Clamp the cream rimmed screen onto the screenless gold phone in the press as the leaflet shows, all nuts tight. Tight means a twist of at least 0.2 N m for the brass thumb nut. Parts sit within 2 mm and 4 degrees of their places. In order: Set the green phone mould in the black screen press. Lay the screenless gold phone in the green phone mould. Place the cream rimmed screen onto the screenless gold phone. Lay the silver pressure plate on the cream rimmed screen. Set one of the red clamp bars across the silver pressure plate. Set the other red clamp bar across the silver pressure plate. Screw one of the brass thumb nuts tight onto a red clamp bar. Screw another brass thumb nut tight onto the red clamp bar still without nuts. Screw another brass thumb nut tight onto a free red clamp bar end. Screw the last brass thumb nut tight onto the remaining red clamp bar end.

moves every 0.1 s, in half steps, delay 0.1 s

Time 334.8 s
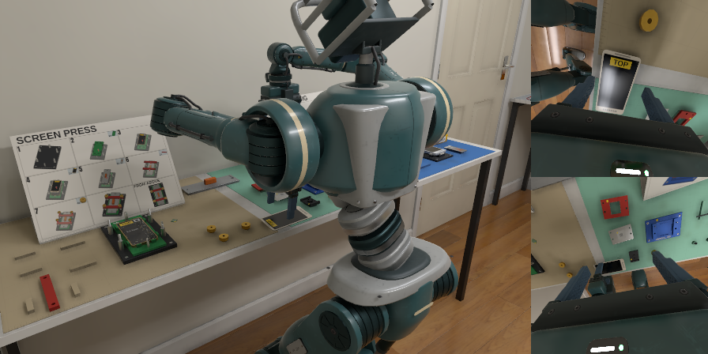C522 R513583555499600500582500557110e584541578 L511634514492599511442487580084e447559489

L498528499
L500516500e505504504
hold
L500502500
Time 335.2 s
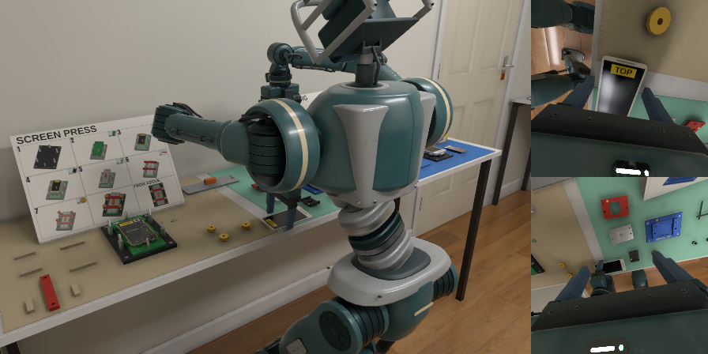C522 R513583555499600500582500557110e584541578 L511641513492599511442487580084e447562490

hold
hold
L500502500499498502495
hold
L500502500500500500500
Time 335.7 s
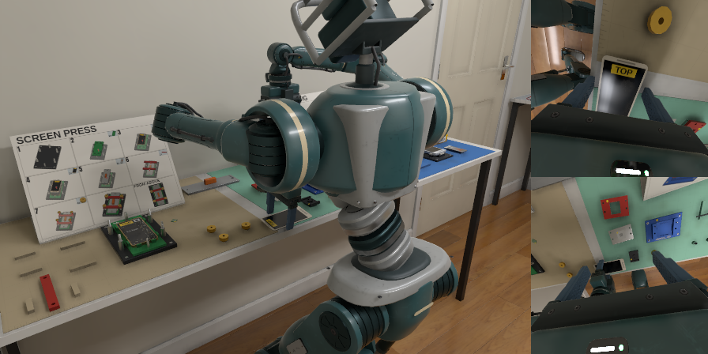C522 R513583555499600500582500557110e584541578 L511641513492599510442487580083e447562490

L499500502500500500495
hold
L499500502502500501495
hold
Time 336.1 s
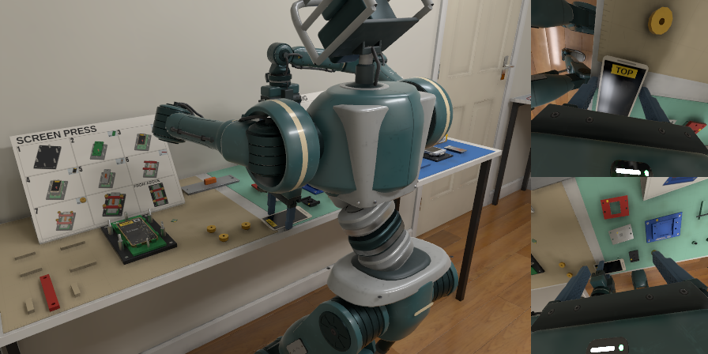C522 R513583555499600500582500557110e584541578 L511641513492599510442487580074e447562490

L500500500500500500495
hold
hold
L500490500
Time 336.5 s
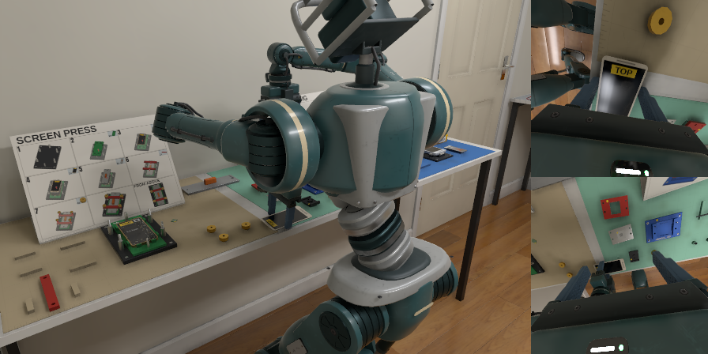C522 R513583555499600500582500557110e584541578 L511641513492599510442487580069e447562490

L500474500
L500450500
L498430499
L483422498499508502500
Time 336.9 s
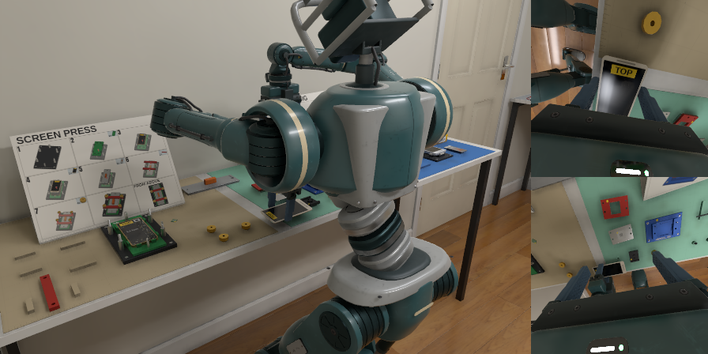C522 R513583555499600500582500557110e584541578 L511633513492599511442487580069e447559490

L461426494497518501500
L435444491496528500500
L413472487493538501500
L401490485493544501500e448494391
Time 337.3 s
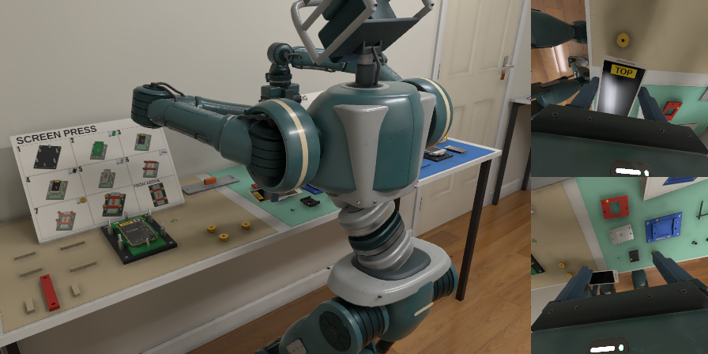C522 R513583555499600500582501557110e584541578 L500618512493599510456488589069e440549478

L396498485495546502500
L396500485495548502500
L396502485495548502500
L394500484495548502500
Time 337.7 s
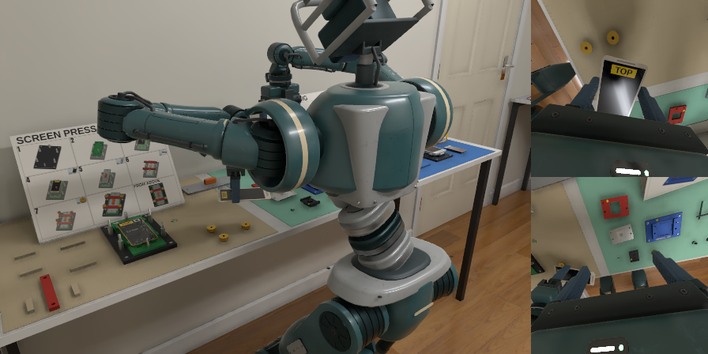C522 R513583555499600500582501557110e584541578 L477618508496600507490492599069e430550453

L394500484495548502500
L394500484495548502500e499504428
L394500484495548502500
L396500485496548500500
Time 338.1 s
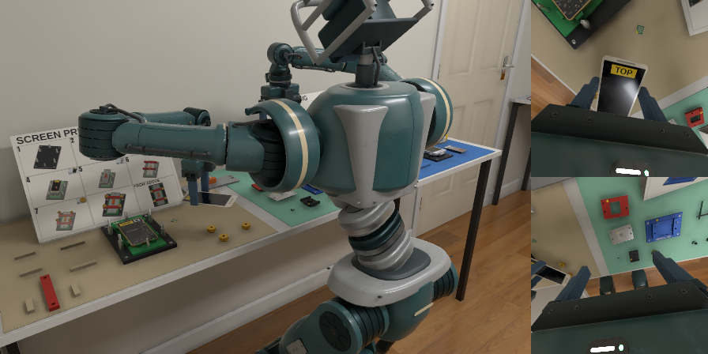C522 R513583555499600500582501557110e584541578 L454618504497600505526496596069e428553434

L396500485496548500500
L394500484497548501500
L396500485497548501500
L398502486496548500500
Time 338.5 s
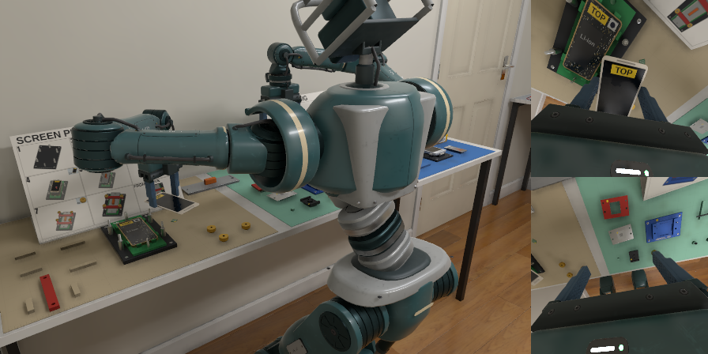C522 R513583555499600500582501557110e584541578 L430618500499600503559498581069e429555425

L402506486496546500500
L423520489497536501500
L456542494500520500500e498504508
L483550498500510500500
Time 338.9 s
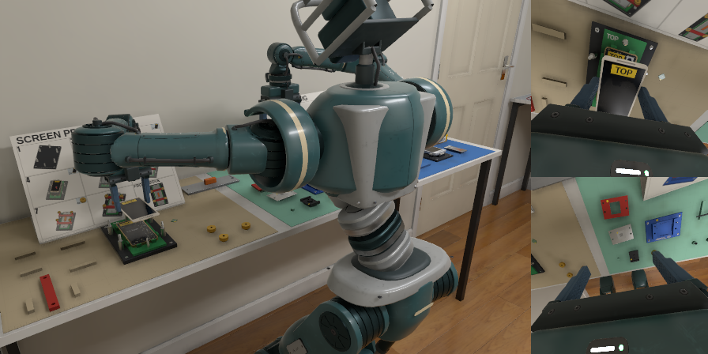C522 R513583555499600500582500557110e584541578 L411621497500600501580499560069e429557425

L497542501
L502532501
L502524501
L500518500
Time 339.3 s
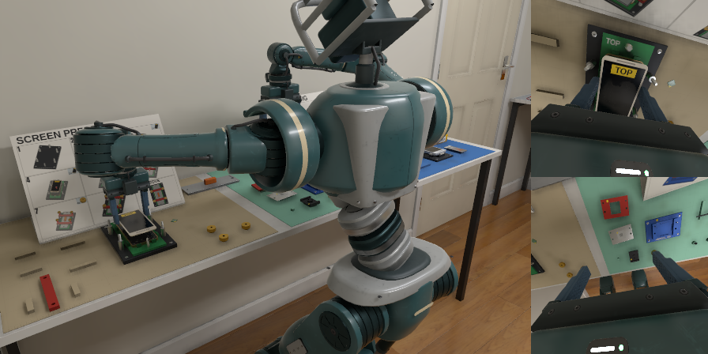C522 R513583555499600500582500557110e584541578 L411630497500600501581499558069e429558426

L500512500
L500506500
hold
hold
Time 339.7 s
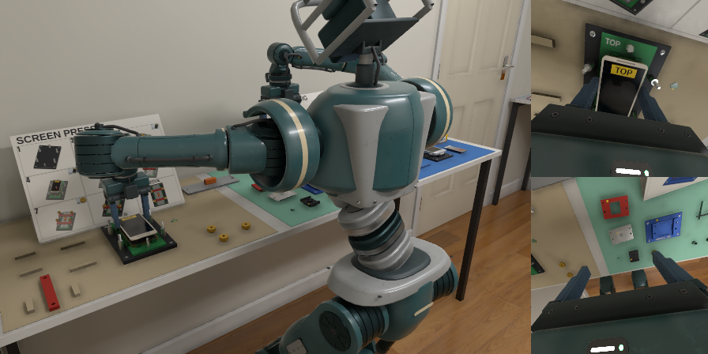C522 R513583555499600500582500557110e584541578 L410632497500600501581499558069e429559427

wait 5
L503508499499500502500
L503514499
L503512499
L500508500
